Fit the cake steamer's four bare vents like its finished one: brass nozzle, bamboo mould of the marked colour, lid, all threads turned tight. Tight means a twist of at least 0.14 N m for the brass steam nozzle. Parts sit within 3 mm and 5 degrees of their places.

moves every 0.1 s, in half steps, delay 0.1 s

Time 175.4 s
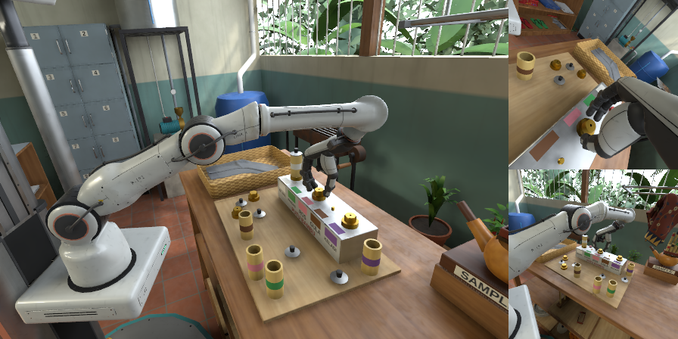C525 R546611442500600500442500582039t521536677i534597678m509596678r486557594l470556584e466551403

hold
R496498498t500502500i500497500m500498500
R498500497t500506500i500494500m500495500
Ri500493500m500495500
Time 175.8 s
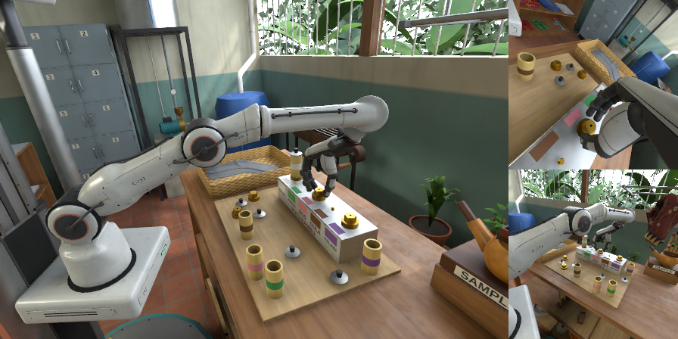C525 R546611442499600500442500582037t521537677i534595678m509595678r486557594l470556584e467552404

R498498497500502500500t500505500i500493500m500494500
Rt500505500i500493500m500499500
Rt500500499i500493499
Rt500504499i500497499m500496499
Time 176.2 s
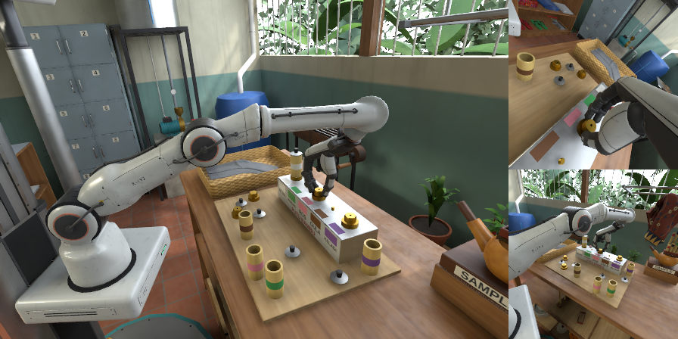C525 R546611442499600500443500582027t521542677i534587679m509592679r486557594l470556584e467552404

R496498498500502500500t501512497i499494498m500492498r499500497l500500498
Rt502518495i498492497m499490496r499500496l501500496
R498498497499502498500t502520495i498491497m499489496r500500496
Rt502517495i498493497m499490496r500500496l501501496
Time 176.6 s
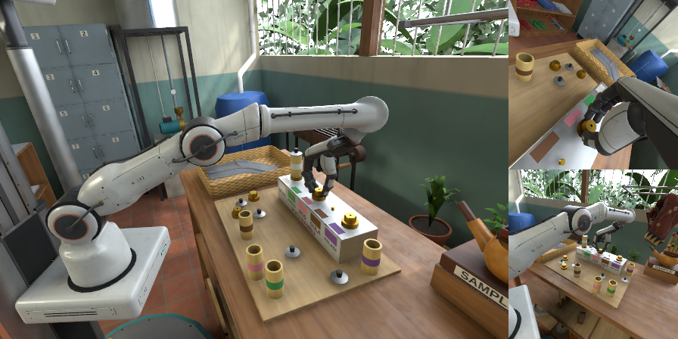C525 R546611442499600500444499583025t521543677i534586678m509592679r486557591l470556582e467551403

R499498498500504500500t502515496i499494498r500500496l501501496
R499498498500512500500t502517495i499493498r500500496
R499498498499522498500t501515496i499493498r500501496l500501497
R499498498499536498500r500501496l500501497
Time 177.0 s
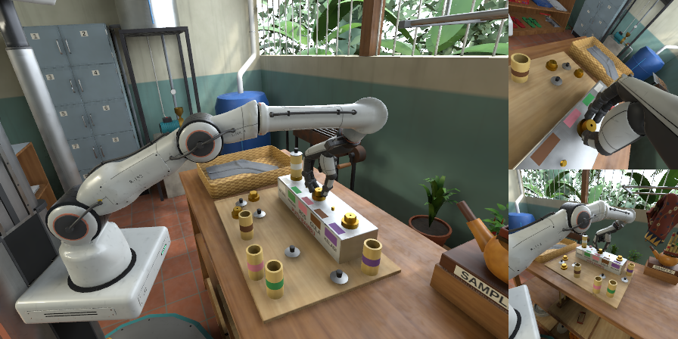C525 R546611442499600500450499586024t522543677i534586678m508592679r486557586l470557577e466549403

R498498497499548498500t501517495i498492497r500501496l500501497
R498498497499558498500t501519494i498491497m500489495r500501496l500501497
R498498497499564498500t502521494i498490497m500487495
R498498497499572498500r499502498l500501498
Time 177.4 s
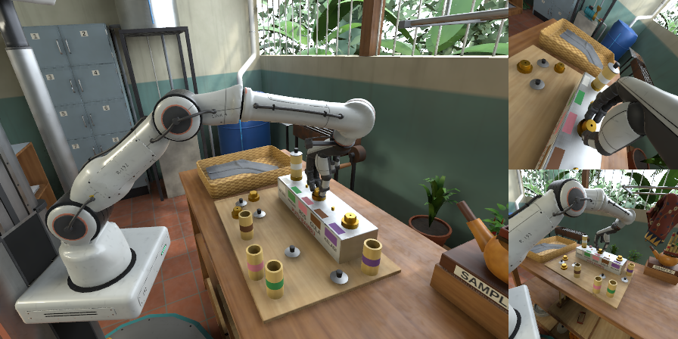C525 R545611442498600500486500599024t521543676i534586678m508592678r486558581l469559573e457534400

R498498497500578496500
R498498497500584496500r499502499
R498496497498582497500
R498496497498572497500
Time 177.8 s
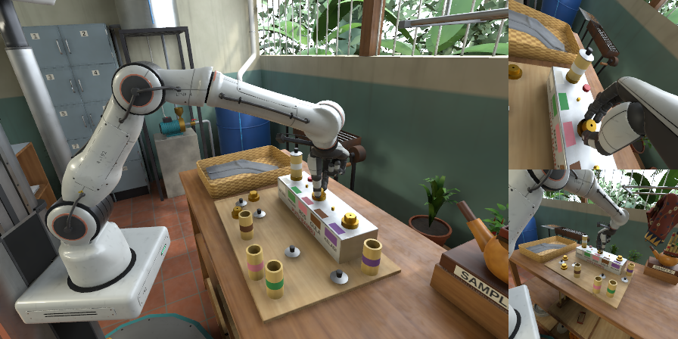C525 R546611442498600501544500590024t521543676i534586678m509592678r486560580l469560572e440518398

R498496497498566497500
R498498497497558499500
R498498497497552499500
R498498497497548499500
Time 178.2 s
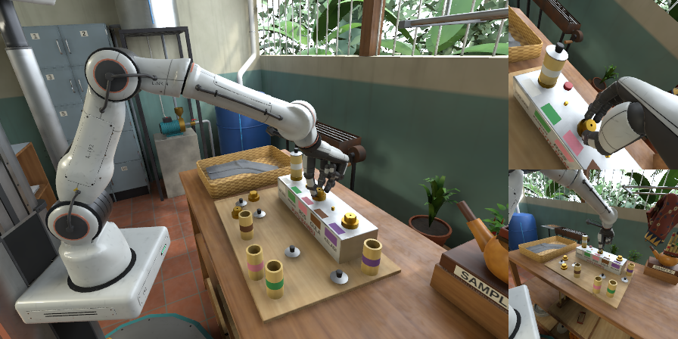C525 R546611442499600501581500559024t522543677i534586678m509592678r486560580l469560572e429511400

R496498498497542499500
R496498498497540499500
R498498497498538501500
R498498497498538501500
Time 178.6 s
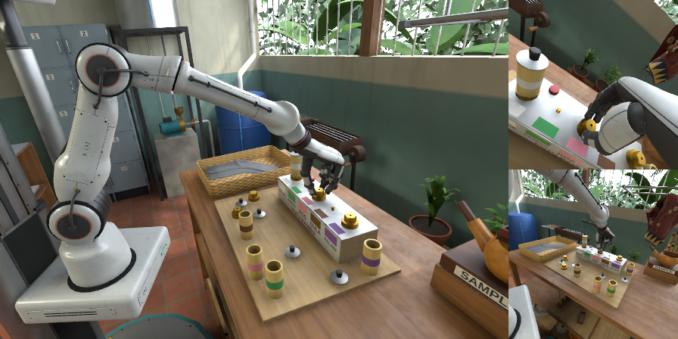C525 R546611442500600501595500530024t522544676i534586678m509592679r486560580l469560572e423508402

R496498498498540501500
R496498498498544501500
R496498498498546501500
R496498498498552501500t500521494r500501499
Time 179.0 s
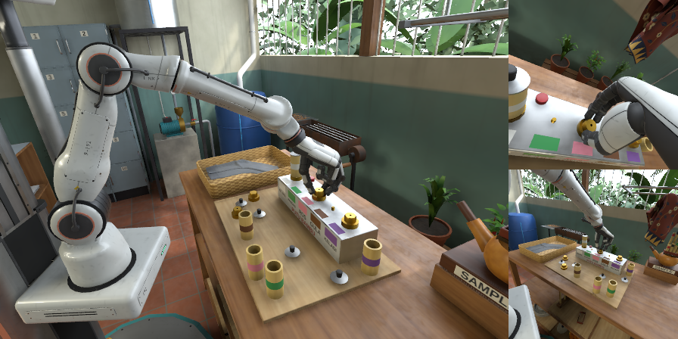C525 R546611442500600501600500499024t522544676i534586678m509592679r486560580l469560572e422508404

R498496497498560501500i498489496m500493497
R499496498498570501500
R498496497498580501500
R498496497498588501500
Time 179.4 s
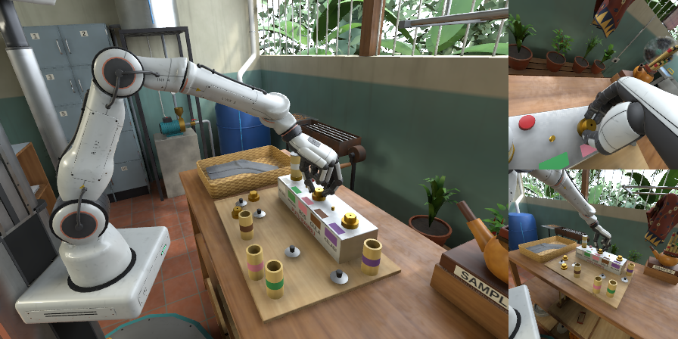C525 R546611442500600501588500453022t521544676i534586678m509588677r486561579l469560572e425510410

R498496497499588503500
R498496497499584503500
R497496495499582503500t506520494
R497496495499578503500
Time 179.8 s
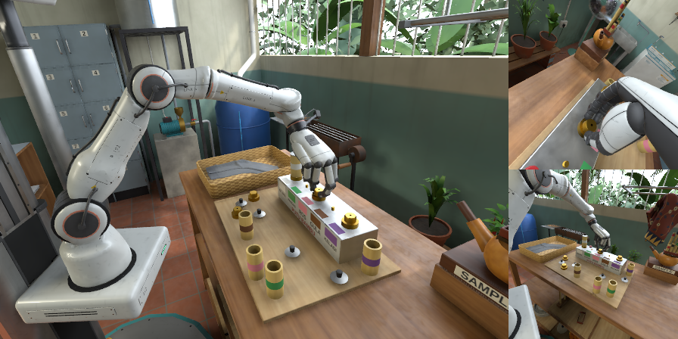C525 R546611442501600501541500409021t516544676i534585678m509589677r486561579l469560572e436520420

R495496496499572503500t510521494
R495496496499564503500
R495498496502546503500
R498500497502530503500t512521494i497489497
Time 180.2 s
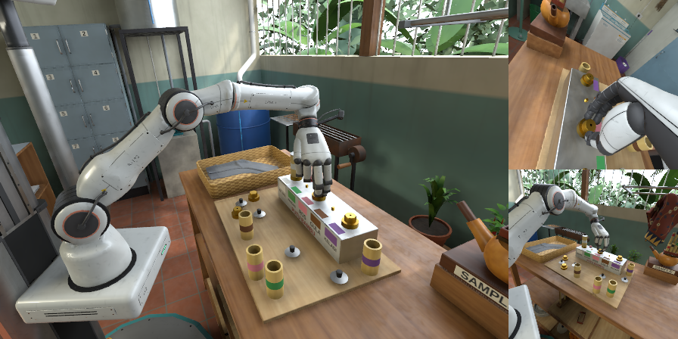C525 R546611442502600500491500400020t514545676i535585678m509588677r486561579l469560572e450536427

R496500498501516502500
R496500498501506502500t515521494
hold
Rt517521494i497489496
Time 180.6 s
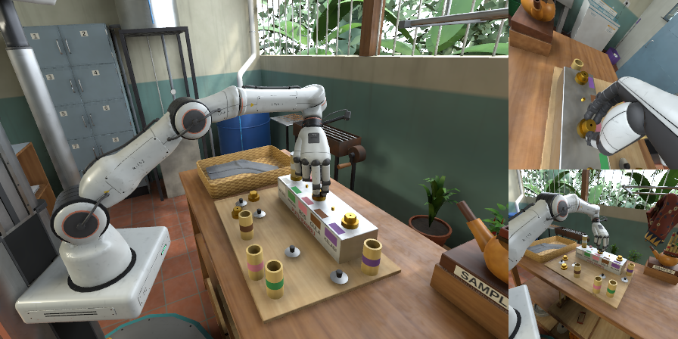C525 R546611442501600500482500402020t513545676i535585678m509588677r486561579l469560572e454543428

Rt512515496i498492497m500495498
Rt504504499i499498499m500498499
Rt500499500i500501500m500501500
R496498498500504500500t500499500i500501500m500501500
R496496498t500498500i500502500m500502500
R495484498500500500500t500498500i500502500m500503500
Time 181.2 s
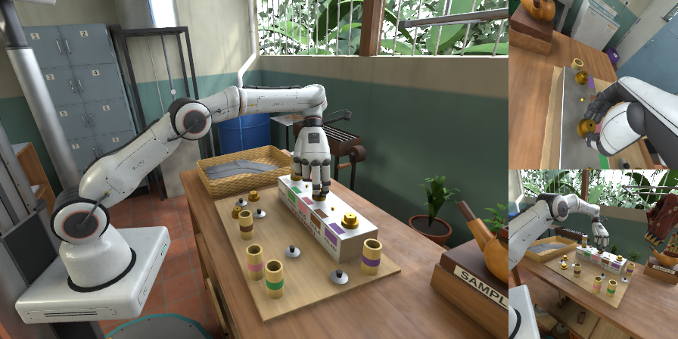C525 R546611442501600500481500402024t513543676i535587678m509589677r486561579l469560572e455543428

R490470503500496500500t502494500i499508500m500507500r500499502l500499502
R479462512502490499500t505489501i499514500m500512501r500498506l500498505
R466462521502482499500t506485501i499517500m500516501r500498505l501496506
R453474531502476499500t505488501i500513500r500498509l501498507
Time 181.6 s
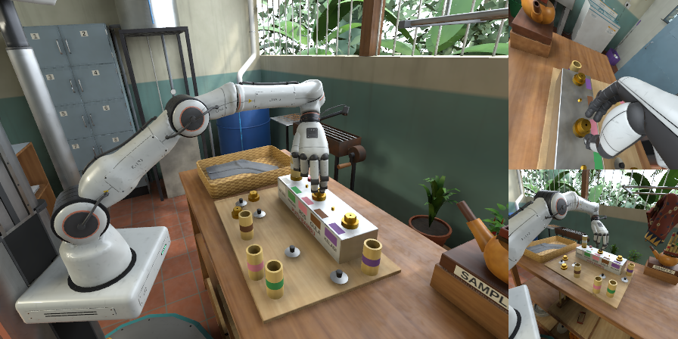C525 R544606443501600500484500401037t515537676i534595678m509597677r486560582l469558574e452539428

R444490539502470499500t503493500i500507500m500506500r500500506
R437504543502464499500t502497500r500500505l500500504
R433510545502460499500r500500503
R432516546501456497500r500500503l501500502
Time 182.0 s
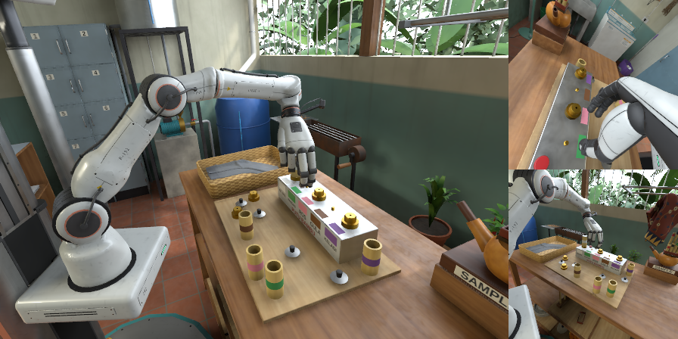C525 R533604452501600502507502400061t520525677i534608678m509608678r486558590l469556581e438525427

R429520549501452497500r500499502l501500502
R424522552502448496500r500499502l501500502
R417524556502442496500
R413524561502440496500
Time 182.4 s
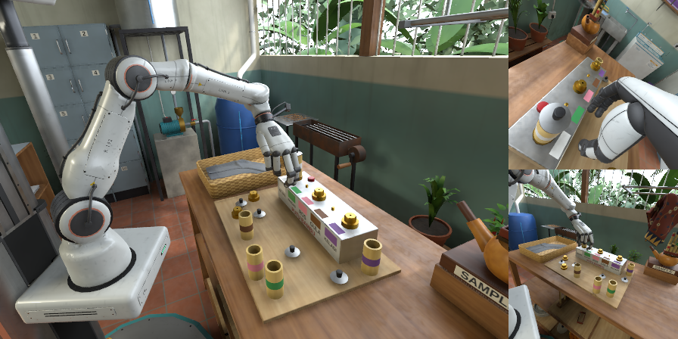C525 R517609463503600503543502410062t521525677i534608678m509608678r486557593l470556584e422513424

R411526562502442496500
R414528560501448497500
R422530553502458499500
R449532536502472499500
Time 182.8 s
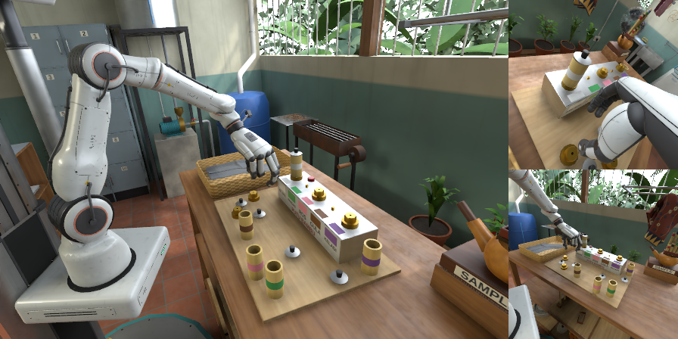C525 R498615477504600505577500437062t521525677i534608678m509608678r486557594l470556584e408506418

R473530517503486501500
R490516506503494501500
hold
hold
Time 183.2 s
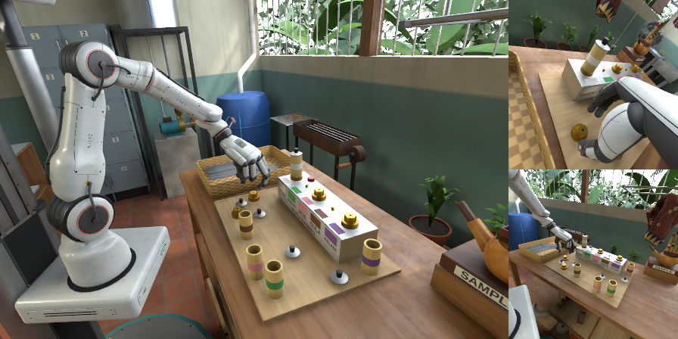C525 R491621482504600506586500448062t521525677i534608678m509608678r486557594l470556584e405506418

hold
hold
hold
R501498497
R503498498
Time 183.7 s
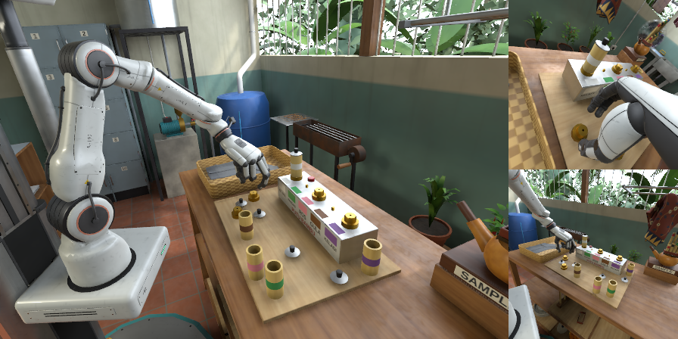C525 R491621482504600507586500448062t521525677i534608678m509608678r486557594l470556584e405506418

hold
hold
hold
R498506497t500504500i500497500m500497500
R498516497t500506500i500495500m500495500
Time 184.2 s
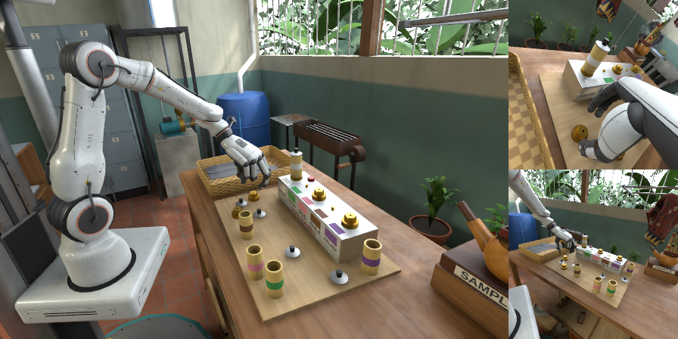C525 R491621482504600507586500448062t521525677i534608678m509608678r486557594l470556584e405506418

R497528499i500495500m500495500
R497536499t500505500i500495500m500495500
R497536499t500504500i500495500m500495500
R498532497t500504500i500495500m500495500
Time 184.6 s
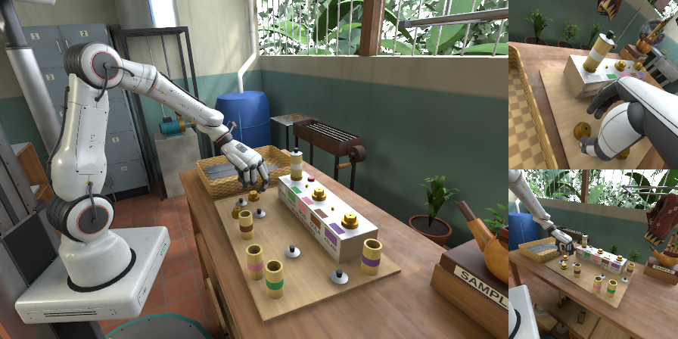C525 R491628482503600506585500448049t521531677i534602678m509602678r486557594l470556584e407507421

R499522498t500504500i500495500m500495500
R499514498t500505500i500495500m500495500
R499504498t500505500i500495500m500495500
R499500498t500505500i500495500m500495500
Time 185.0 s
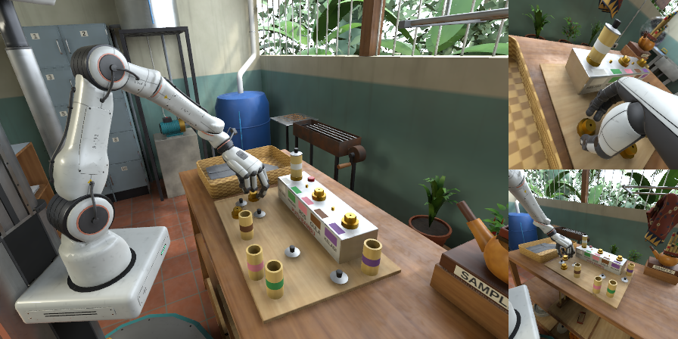C525 R491632482504600506586500448039t521535677i534596678m509596678r486557594l470556584e408508423

Rt500505500i500495500m500495500
Rt500505500i500495500m500499500
Rt500505500i500495500m500501500
Rt500500499i500495500
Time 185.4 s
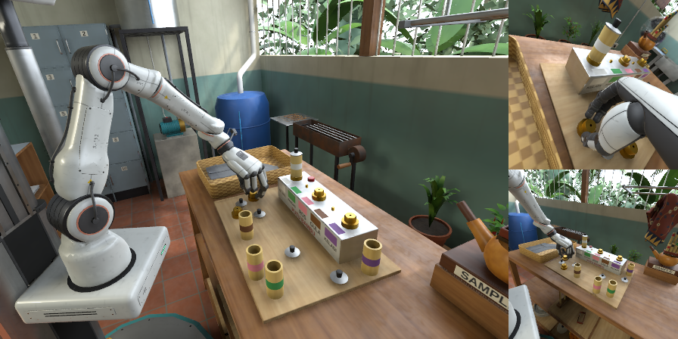C525 R491633482504600506586500448029t521540677i534590678m509592678r486557594l470556584e409508423

Rt500502500i500499500m500499500
Rt501507498i499497499m500496499r500500499l500500499
Rt501513497i499496498m500494498r500500496l501500496
Rt501511497
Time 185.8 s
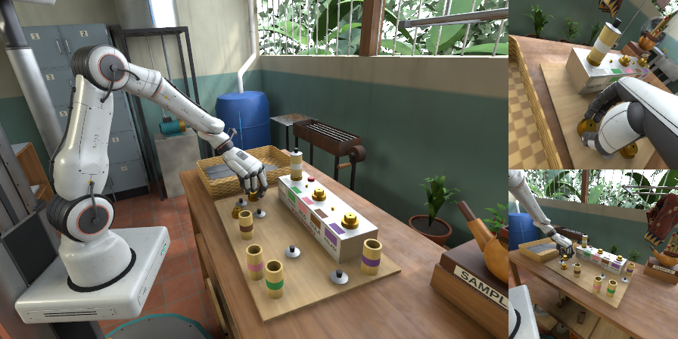C525 R491633482504600507586500448027t521541677i534588678m509592678r486557594l470556584e409508423

Rt501512497r500500496l501501496
Ri499495499m499494498r500500496l501501496
Rr500500496
Rr500501496l500501497
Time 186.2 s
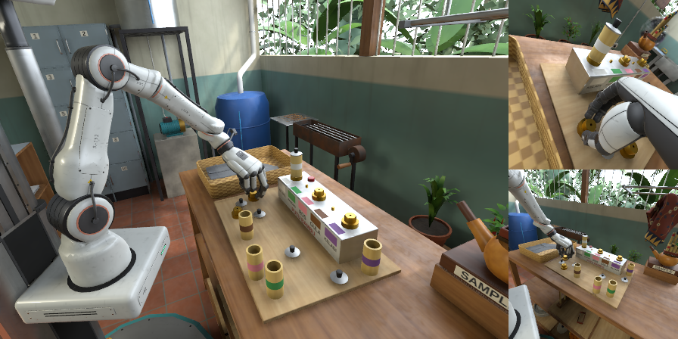C525 R491633482504600506586500448026t521543677i534587678m509592678r486557588l470557579e409508423

R499496498r500501496l500501497
R499480498
R499460498r499501496l500501497
R499432498t502512497i499494498m500493497
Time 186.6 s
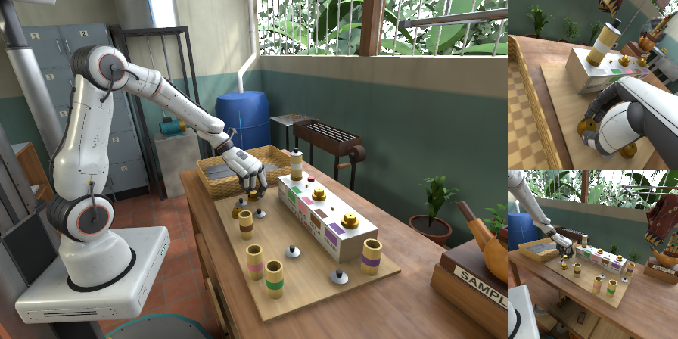C525 R491632482504600506586500448025t521543676i534588678m508592678r487558583l470558575e408508422

R501414497498498501500m500492497r499502498l500501498
R512398493497486499500t502514497i498493498r500502498l500501499
R524388486497468499500t502515496m500491496
R538398478498450501500r500502499
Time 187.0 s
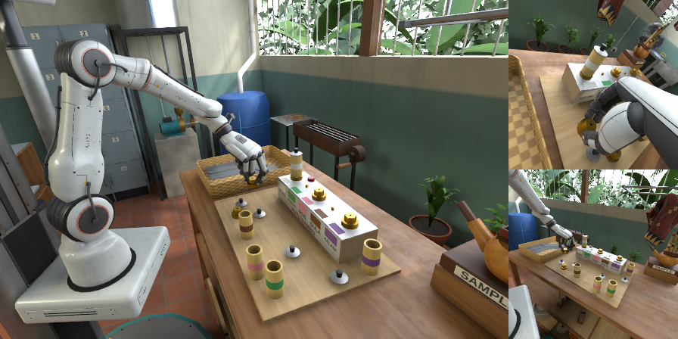C525 R492614482504600506588500452025t521543677i534587678m509592678r486559580l469559573e403504415

R550416474498438501500
R552436475498438501500
R545452479499444498500
R542462481501450497500
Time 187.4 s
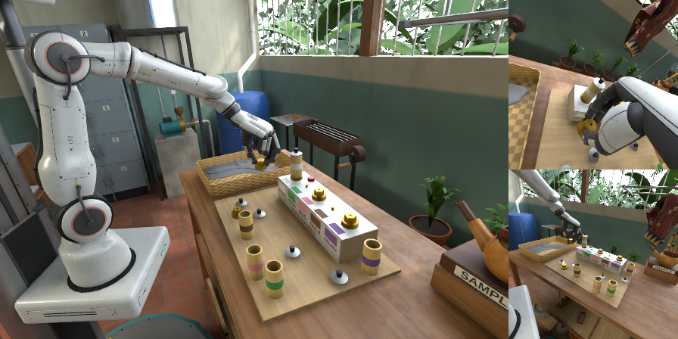C525 R503595477499600504600501498025t521544676i533588678m509592678r486561580l469560572e397501402

R538468478502456499500
R538472478502458499500
R538474481502460499500
R536476482502462499500
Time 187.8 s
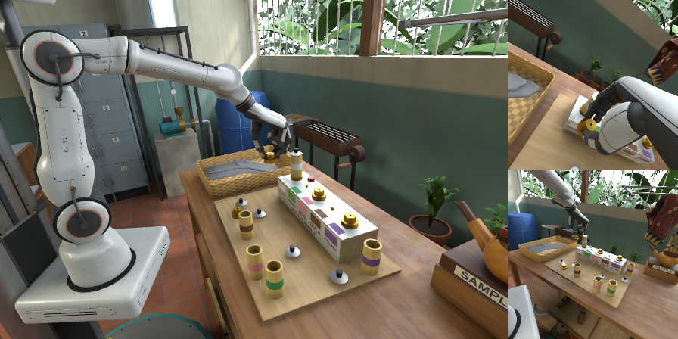C525 R510589473498600503596501528025t521544676i533588678m509592678r486561580l469560572e398501400

R536476482502460499500
R537476479503460501500
R540478477503458501500
R543478478503458501500
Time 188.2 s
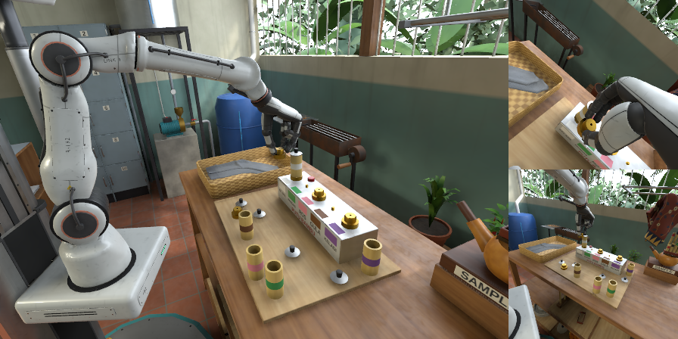C525 R518584470497600503583501556025t521544676i533588678m509592678r486561580l469560572e404502401

R549480477503454501500t501514496i499492497
R559482471503448501500
R565502468504448502500
R563534469502454503500
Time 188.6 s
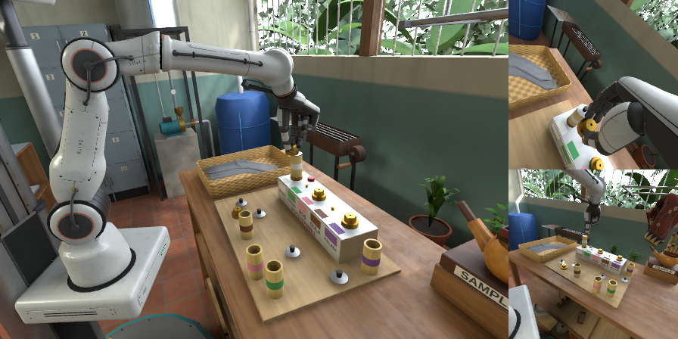C525 R530580465496600502558501582025t521543676i534587678m509592678r486561580l469560572e419506402

R546570476502466503500
R521596488501484502500
R502592496
R496572498
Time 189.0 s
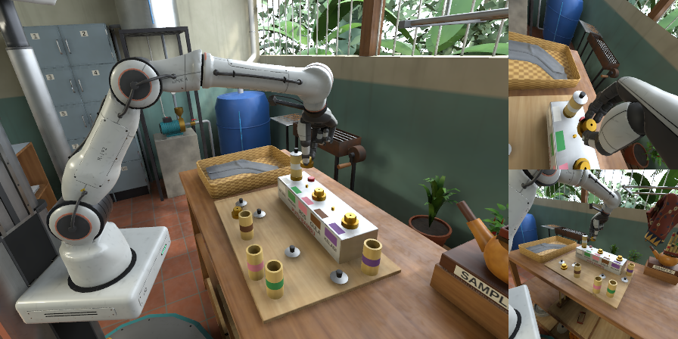C525 R540593460493600502535500594025t521543676i534587678m509592678r486561580l469560572e437516404

R496542498
R496518498
hold
hold
